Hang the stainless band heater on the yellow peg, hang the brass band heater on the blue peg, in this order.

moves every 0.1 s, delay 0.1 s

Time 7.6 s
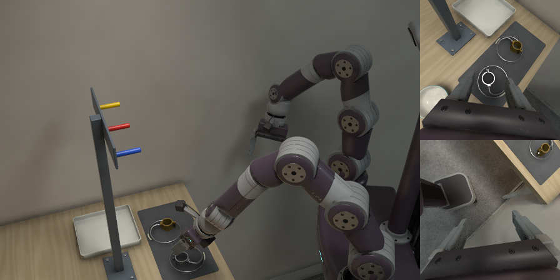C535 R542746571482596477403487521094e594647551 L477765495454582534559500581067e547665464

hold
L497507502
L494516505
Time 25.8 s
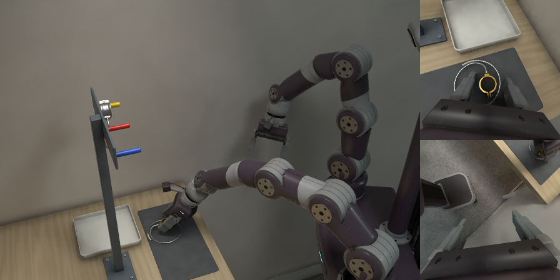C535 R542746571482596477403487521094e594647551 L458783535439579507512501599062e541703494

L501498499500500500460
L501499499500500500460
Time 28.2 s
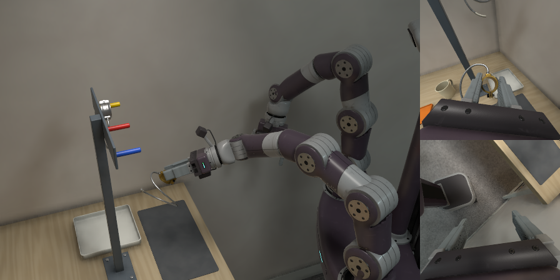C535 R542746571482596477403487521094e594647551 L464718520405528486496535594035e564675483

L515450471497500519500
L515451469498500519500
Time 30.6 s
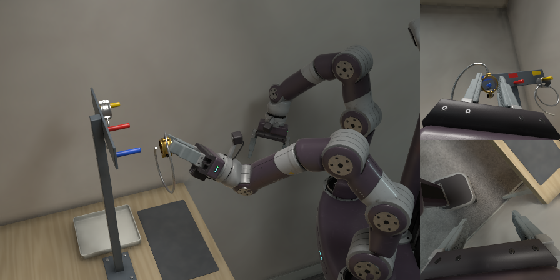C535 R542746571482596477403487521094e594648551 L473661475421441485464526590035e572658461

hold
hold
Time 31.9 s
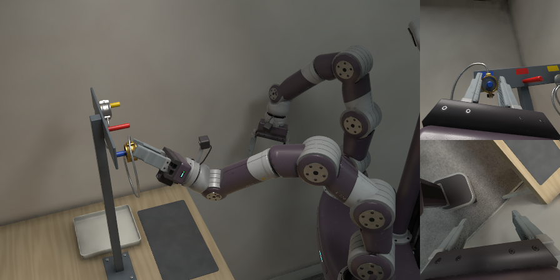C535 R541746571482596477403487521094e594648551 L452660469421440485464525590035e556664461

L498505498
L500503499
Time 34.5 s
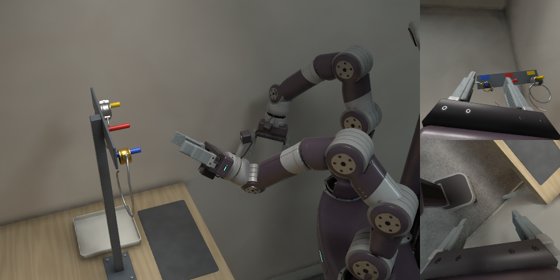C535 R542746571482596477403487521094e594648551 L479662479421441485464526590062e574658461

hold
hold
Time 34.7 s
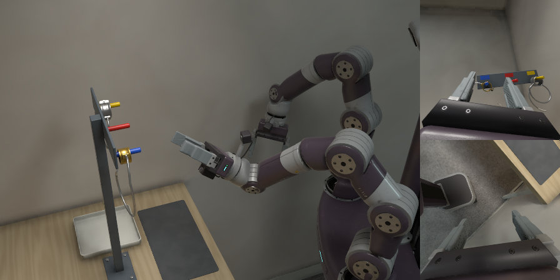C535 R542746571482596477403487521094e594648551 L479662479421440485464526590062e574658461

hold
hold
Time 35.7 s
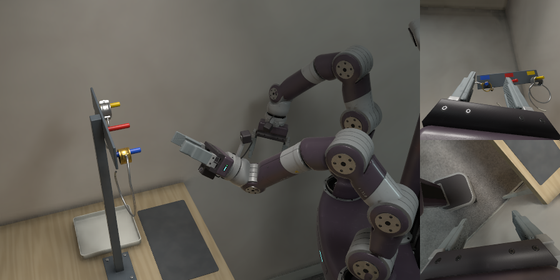C535 R542746571482596477403487521094e594648551 L479662479421440485464526590062e574658461

hold
hold
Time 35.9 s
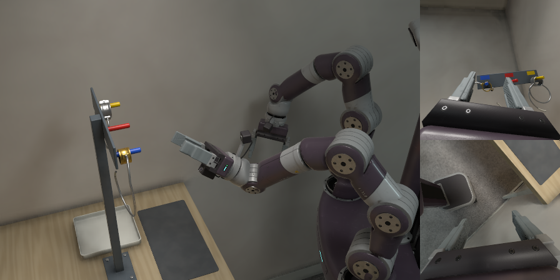C535 R542746571482596477403487521094e594648551 L479662479421440485464526590062e574658461

done
